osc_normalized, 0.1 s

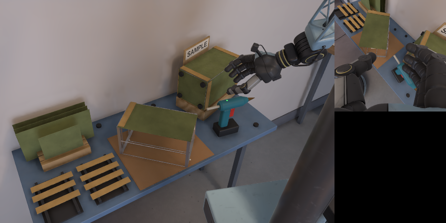R 603 2 351, 36 66 -66, 91 -40 10, 68, tips 0 -47 176, 30 44 178, 0 45 178, -30 45 178. Base. Camera -243 426 986, 74 -16 -65, -19 -98 3

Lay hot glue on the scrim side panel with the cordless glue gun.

[0.008, -0.079, -0.121, 0.076, -0.010, -0.104, 0.10, 0.000, 0.000, 0.000, 0.000, 0.000, 0.000, 0.000, 0.000, 0.000, 0.000, 0.000, 0.000, 0.000, 0.000, 0.000]
